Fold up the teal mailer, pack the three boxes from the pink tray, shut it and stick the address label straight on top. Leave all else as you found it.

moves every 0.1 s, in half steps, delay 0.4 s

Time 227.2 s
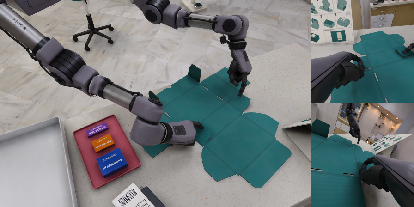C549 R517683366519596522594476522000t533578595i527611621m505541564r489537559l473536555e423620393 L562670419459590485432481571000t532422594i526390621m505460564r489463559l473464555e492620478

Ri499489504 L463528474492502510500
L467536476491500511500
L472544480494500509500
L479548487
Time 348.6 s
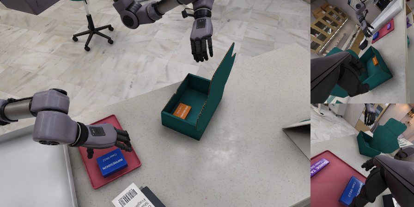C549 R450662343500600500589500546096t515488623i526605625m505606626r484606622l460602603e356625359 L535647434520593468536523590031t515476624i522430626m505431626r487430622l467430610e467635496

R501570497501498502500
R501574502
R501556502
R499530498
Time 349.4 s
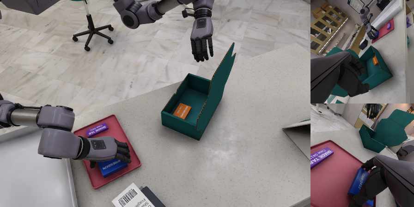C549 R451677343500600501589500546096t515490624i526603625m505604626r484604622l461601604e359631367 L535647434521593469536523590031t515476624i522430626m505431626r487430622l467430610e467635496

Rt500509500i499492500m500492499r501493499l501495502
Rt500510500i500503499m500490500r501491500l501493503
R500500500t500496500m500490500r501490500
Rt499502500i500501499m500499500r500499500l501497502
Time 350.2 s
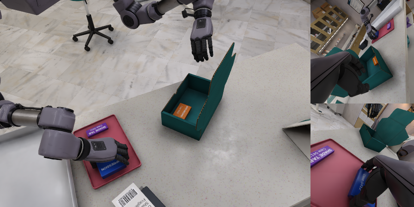C549 R451677343500600500589500546089t515494625i526601625m505594625r485594621l462594607e359632367 L535647434521593469536523590031t515476624i522430626m505431626r487430622l467430610e467635496

Ri500493501
hold
hold
R504456502
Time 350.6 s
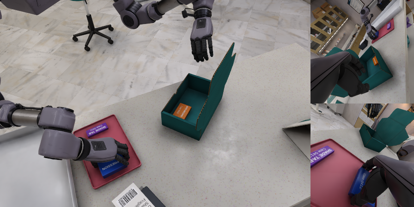C549 R451677343500600500589500546081t515501625i525597626m505597625r485598621l462592608e359632367 L535647434521593469536523590031t515476624i522430626m505431626r487430622l467430610e467635496

R512414507
R534402518
R555420533
R574434542500498500500
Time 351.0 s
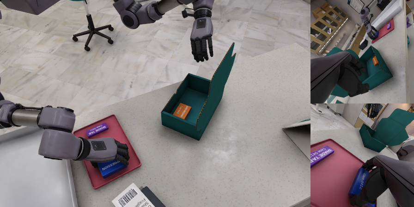C549 R451674343500600501589500546081t515501625i525596626m505597625r485597622l463592608e359631366 L535647435520593469536523590031t515476624i522430626m505431626r487430622l467430610e467635496

R583444541500494500500
R590466534500482500500
R599482530500472500500
R605494528500468500500
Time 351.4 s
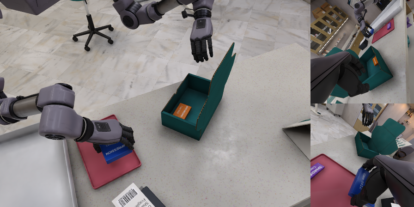C549 R459658348500600500589500546081t515501625i525596626m505597625r485597622l463592608e365631364 L535647434521593469536523590031t515476624i522430626m505431626r487430622l467430610e467635496

R607498527500466500500
R600500534498468501500
R594502543497470499500
R586504558499476498500
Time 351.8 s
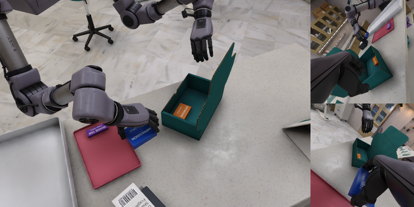C549 R482652356500600501579500561081t515501625i525596626m505597625r485597622l463592608e403635378 L535647434521593469536523590031t515476624i522430626m505431626r487430622l467430610e467635496

R578506570499482498500
R571508578499484498500
R570508580499486498500
R569506579499486498500
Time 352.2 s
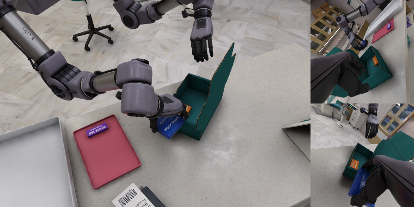C549 R503652365500600500563500577081t515501625i525596626m505597625r485597622l463592608e427626387 L535647434521593469536523590031t515476624i522430626m505431626r487430622l467430610e467635496

R564504575499486498500
R539502548
R513500516500498500500
hold
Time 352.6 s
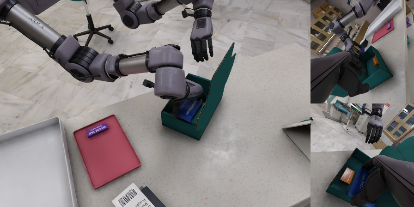C549 R518654382500600500554500584081t515501625i525596626m505597625r485597622l463592608e440618399 L535647434521593469536523590031t515476624i522430626m505431626r487430622l467430610e467635496

hold
hold
hold
R504536492
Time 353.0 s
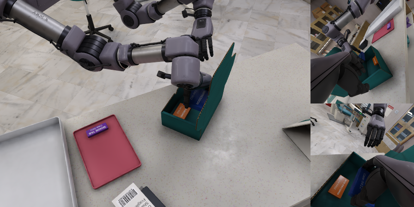C549 R523655389500600500551500586081t515501625i525596626m505597625r485597622l463592608e443614402 L535647434521593469536523590031t515476624i522430626m505431626r487430622l467430610e467635496

R509572489500498500500
R506588491
R503584498
R500566500
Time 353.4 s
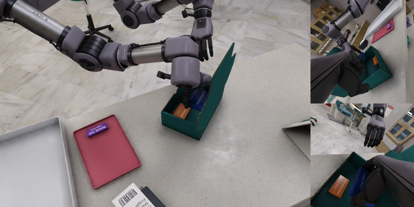C549 R524655388500600500551500586081t515501625i525596626m505597625r485597622l463592608e443614402 L535647434520593469536523590031t515476624i522430626m505431626r487430622l467430610e467635496

R500542500t501512501i500495501m500495500r500498500l500499501
R500522500t500504500i500498500m500498500r500499500l500500501
Rt500499500i500501500m500501500r500501500
Rl500501500
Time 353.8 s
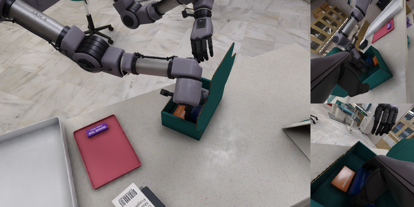C549 R524674387499600500550500587081t515501625i525596626m505597625r485597622l463592608e445612398 L535647434521593469536523590031t515476624i522430626m505431626r487430622l467430610e467635496

Ri500501500m500501500r500501500l499503499
R502498499t500500501i500501500m500501500r500502500
Rt500498500i500501501m500503500r500504500l499503499
Rt500493499i500504499m500505500r500505500l499505498
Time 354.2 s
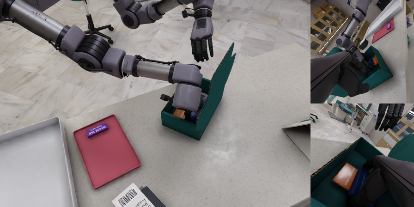C549 R524677387500600500550500587084t515498624i525598626m505597625r485598622l463591609e445611397 L535647434520593469536523590031t515476624i522430626m505431626r487430622l467430610e467635496

Ri500504499r500503500l499505498
Rl499505497
Rt500498500i500501500
hold
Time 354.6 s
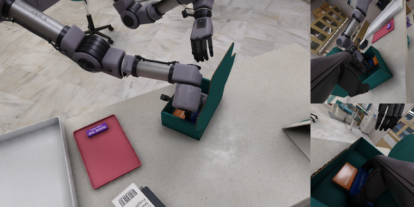C549 R525677387500600500550500587088t515497625i525600626m505600625r484601622l462594607e445611397 L535647434521593469536523590031t515476624i522430626m505431626r487430622l467430610e467635496

hold
hold
Rl499503499
hold
hold
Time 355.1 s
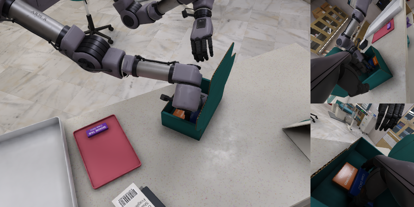C549 R525677387500600500550500587096t515491624i526603625m505603625r484603622l461597606e445611397 L535647434521593469536523590031t515476624i522430626m505431626r487430622l467430610e467635496

R500456500
R496412498
R482400488
R464418471
R444446448
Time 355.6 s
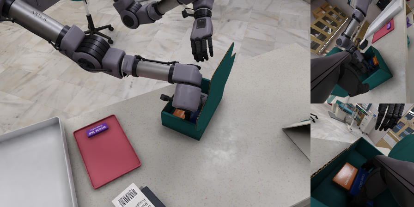C549 R525677387500600500550500587096t515491624i526603625m505603625r484603622l461600604e445611397 L535647434521593469536523590031t515476624i522430626m505431626r487430622l467430610e467635496

R428472432
R418484427
R413490438501502502500
R405498462501510502500
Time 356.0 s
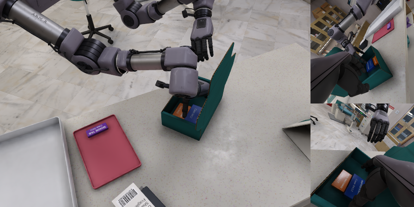C549 R521658384501600500550500587096t515491624i526603625m505603625r484603622l461600604e441616399 L535647435520593469536523590031t515476624i522430626m505431626r487430622l467430610e467635496

R394508484501518502500
R390516501501524502500
R392516507501524502500
R393516509501524502500
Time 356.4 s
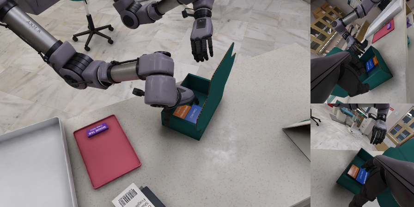C549 R502653369501600500552500586096t515491624i526603625m505603625r484603622l461600604e426628389 L535647434520593468536523590031t515476624i522430626m505431626r487430622l467430610e467635496

R393516509501524502500
R390518508501524502500
R391518510501524502500
R393516509501524502500
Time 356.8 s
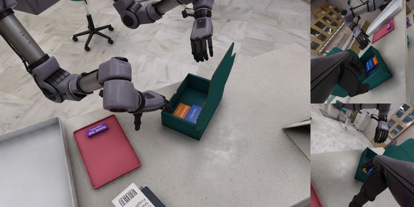C549 R482656369501600500564500577096t515491624i526603625m505603625r484603622l461600604e408638389 L535647434520593468536523590031t515476624i522430626m505431626r487430622l467430610e467635496

R395516508500524500500
R395516508500524500500
R400514509502522499500
R438508508502512499500
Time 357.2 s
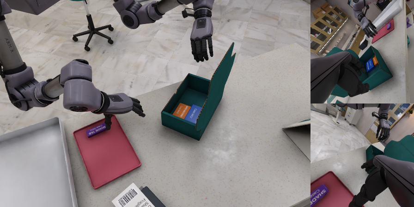C549 R456659372500600500578500562096t515491624i526603625m505603625r484603622l461600604e368641385 L535647434520593468536523590031t515476624i522430626m505431626r487430622l467430610e467635496

hold
hold
hold
R497542499501502502500t500501500i500498500m500499500r500499500l500501499
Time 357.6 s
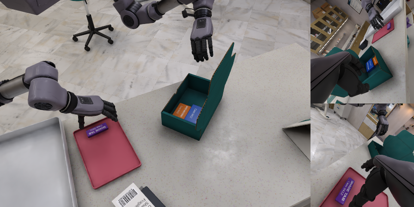C549 R436662373500600499587500550096t515491624i526603625m505603625r484603622l461600604e339628376 L535647434520593468536523590031t515476624i522430626m505431626r487430622l467430610e467635496

R496580501t500505501m500498500l500499501
R499580506t500501500i500499500m500499500r500499500
R499556503r500499500
R499530498
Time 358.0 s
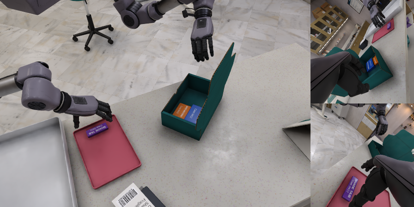C549 R434662374501600500587500549096t515491624i526603625m505603625r484603622l461600604e335625374 L535647435521593469536523590031t515476624i522430626m505431626r487430622l467430610e467635496

R499510498
hold
Rt500502500i500498500m500497500r500499500l500501500
Rt500506500i499495500m500494500r500495500l500498501
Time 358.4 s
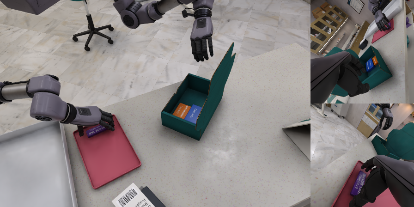C549 R434677374500600501588500548093t515493624i525601625m505602625r484602622l461599605e338633387 L535647435521593469536523590031t515476624i522430626m505431626r487430622l467430610e467635496

Rt500509500i499492500m500491500r501492500l501495502
Rt500510500i499490500m500489501r501490500l501493503
Rt500505500i499490500m500489501r501490500l502493503
Rt500501500i500501500m500499500r500495500l501495502
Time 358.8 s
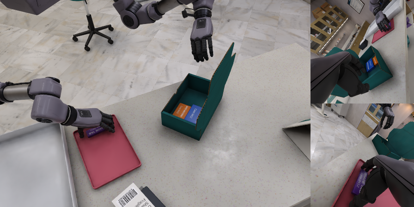C549 R434678374500600500588500548091t515494624i525599626m505601625r484601622l461599605e338633388 L535647434521593469536523590031t515476624i522430626m505431626r487430622l467430610e467635496

Rt500510501i500499500r500498500
Rt501518501i500496501m500499500
Rt501522500i499490501m500496500
Rt501519500m500494500
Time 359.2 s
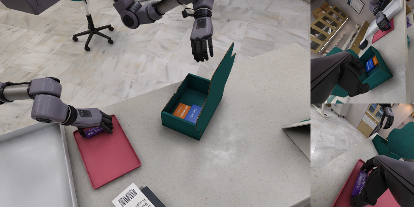C549 R434678374500600500588500548078t515499624i525591625m505592625r486588622l463589609e338633388 L535647434521593469536523590031t515476624i522430626m505431626r487430622l467430610e467635496

Ri499488500m500493500
hold
hold
R506458501
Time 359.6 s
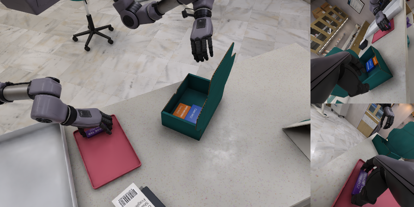C549 R434678374500600500588500548075t515504625i525593626m505594625r486588622l464587610e338633388 L535647434520593468536523590031t515476624i522430626m505431626r487430622l467430610e467635496

R514416503
R538406506
R563420511
R584432514
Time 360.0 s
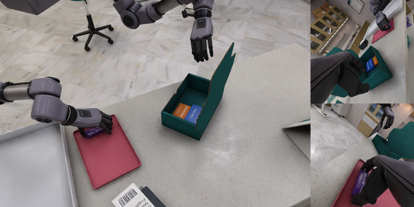C549 R434675374500600500588500548075t514503625i525593625m505594625r486588622l464587610e338632386 L535647435520593469536523590031t515476624i522430626m505431626r487430622l467430610e467635496

R592444508500496500500
R597462491500488500500
R600480477500480500500
R602490468500476500500
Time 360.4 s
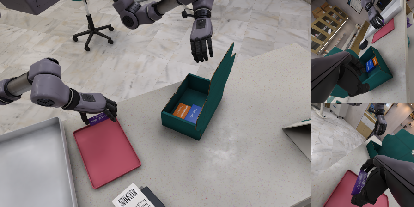C549 R446658376500600500588500548075t514503625i525593625m505594625r486588622l464587610e356640388 L535647435521593469536523590031t515476624i522430626m505431626r487430622l467430610e467635496

R600496467500476500500t503518500i499489501
R600498467500478500500
R602498468497478499500 L500500500
R603498477497476499500
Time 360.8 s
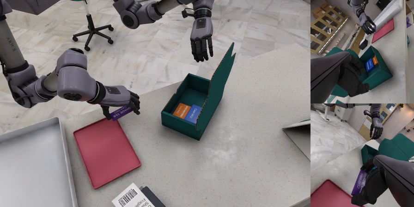C549 R467652372500600501581500558075t514503625i525593625m505594625r486588622l464587610e388643391 L535647434521593469536523590031t515476624i522430626m505431626r487430622l467430610e467635496

R601500493499476498500
R591504528499478498500
R573508562499482498500
R561510584499484498500
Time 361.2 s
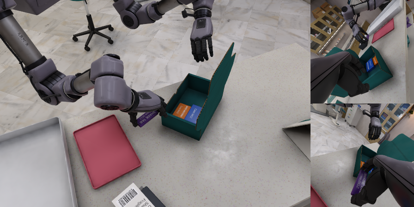C549 R486652366499600500571500570075t516503625i525593625m505594625r486588622l464587610e407637388 L535647434521593469536523590031t515476624i522430626m505431626r487430622l467430610e467635496

R554508592499486498500t500518500
R554506592499486498500
R548506583499486498500
R531504554
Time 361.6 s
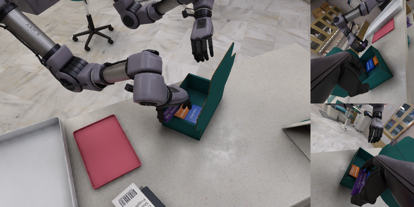C549 R504653374499600501559500580075t516503625i525593625m505594625r486588622l464587610e427628393 L535647434521593469536523590031t515476624i522430626m505431626r487430622l467430610e467635496

R511502519
R500500500500500500500
hold
hold
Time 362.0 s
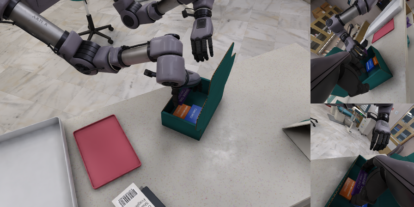C549 R515655394500600500550500586075t515503625i525593625m505594625r486588622l464587610e438621408 L535647435521593469536523590031t515476624i522430626m505431626r487430622l467430610e467635496

R493532497
R488564496
R491576497
R497570499t503518500
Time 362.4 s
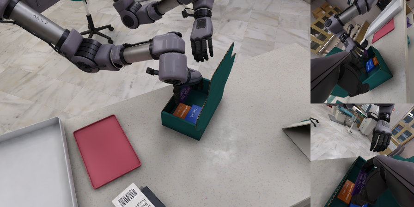C549 R515655394500600500550500586075t515503625i525593625m505594625r486588622l464587610e438621408 L535647434521593469536523590031t515476624i522430626m505431626r487430622l467430610e467635496

R500554500
R500534500t502513500i499492501m500495500
R500518500t500505500i500497500m500498500
Rt499500500i500501500m500501500
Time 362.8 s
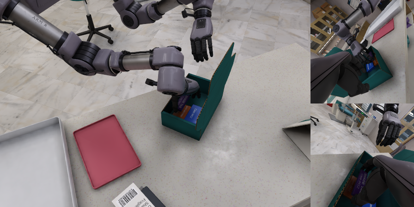C549 R514669393500600500550500586075t515503625i525593625m505594625r486588622l464587610e435624407 L535647434520593469536523590031t515476624i522430626m505431626r487430622l467430610e467635496

Rt499500500r500501500l500501500
Rt499500500i500501500m500501500r500502500
Rt500499500i500501500m500501500l500502499
Rt500497500i500503500m500503500r500504500l499504499
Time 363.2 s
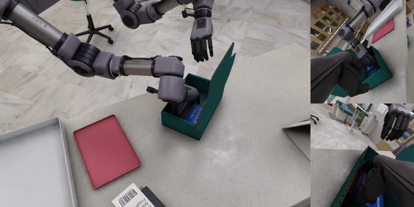C549 R514674393500600500550500586077t515502624i525594625m505594625r486588622l464587610e434625407 L535647434521593469536523590031t515476624i522430626m505431626r487430622l467430610e467635496

Rt500492500i501506500m500506500r499508500l498507497
Ri500504500m500505500r499510500l498509496
Rm500502500
Rl499506497
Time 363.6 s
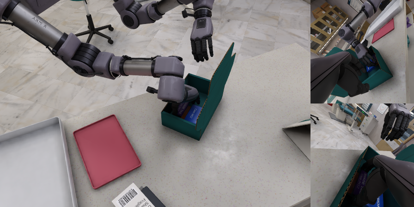C549 R514674393500600500550500586081t515500624i525596625m505596625r485590622l464587610e434625407 L535647434520593469536523590031t515476624i522430626m505431626r487430622l467430610e467635496

Rl499506497
hold
hold
R499456498t500503500i500496500m500496500r500497500l501495502
R497414495t500507500i499493500m500493500r501494500l502491502
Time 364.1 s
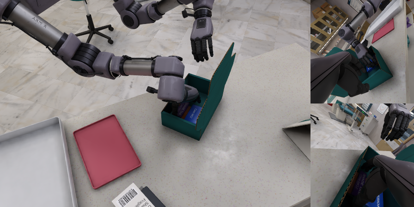C549 R514674393500600500550500586093t515493624i525600625m505601625r484600622l462594607e434625407 L535647434521593469536523590031t515476624i522430626m505431626r487430622l467430610e467635496

R492402481506510506500t500509500i499491500m500490500r501491500l502489502
R482414466513522513500t500510500i499490500m500490500r501490500l502490500
R473420446519534518500t500511500i499490500m500489500r501489500l501494499
R466430434524542522500t500511500i499489500m500489500r501489500l501496498
R463436431526546524500t500510500i499489500m500489500r501489500l501496499
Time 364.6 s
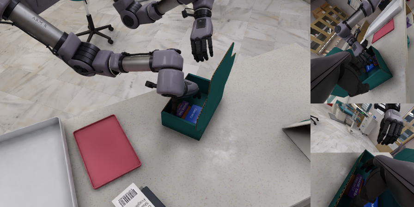C549 R514665393501600500550500586085t515497625i525596625m505597625r485597622l463589609e435624408 L535647434520593469536523590031t515476624i522430626m505431626r487430622l467430610e467635496

R463436431526546524500t500510500i499489500m500489500r501489500
R469438432524544522500t500510500i500495500m500490500r501490500l501495500
R476438432526544521500t500509500i500495500m500495500r500495500l501496500
R490444437528544513500t500503500i500496500m500497500r500497500
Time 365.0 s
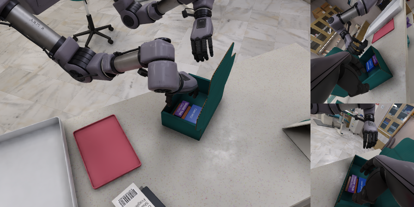C549 R508648383491599514569497572058t515510625i524583625m505583625r486583622l466577610e433624397 L535647434520593468536523590031t515476624i522430626m505431626r487430622l467430610e467635496

R501450444529546504500i500499500m500499500
R511454447532548501500t501506498i500496499m500497499
R516454448532548498500t500502500i500499500m500499500r500499500
R519454449531548499500t500504499i500497500
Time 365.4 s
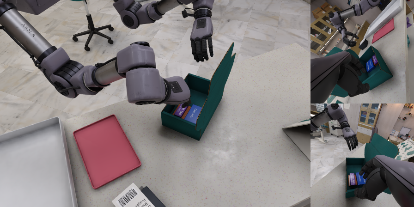C549 R501632368483591539591499541034t515523625i523572626m505571625r487571622l467571609e426622376 L535647434521593468536523590031t515476624i522430626m505431626r487430622l467430610e467635496

R518456452531548499500t500498501i500501501
R520454451531548499500i500501500
R518456452531548499500i500501500
R518456452531548499500
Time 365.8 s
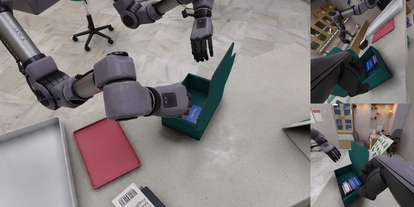C549 R504621357501579561600494507028t515526624i522569625m505569625r487570622l467570609e418620365 L535647434520593468536523590031t515476624i522430626m505431626r487430622l467430610e467635496

R516458456528544498500
R509474474516528499500
R504490492
hold
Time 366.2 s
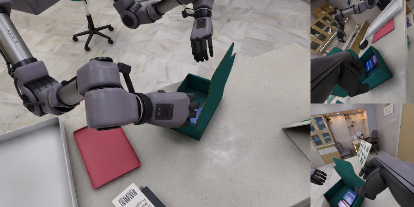C549 R509611347525563573595496470030t515524625i522569625m505569625r487569622l467570609e413619360 L535647434520593468536523590031t515476624i522430626m505431626r487430622l467430610e467635496

R500500500500500500500
R505502504
R529502522500502500500
R555502543500504500500
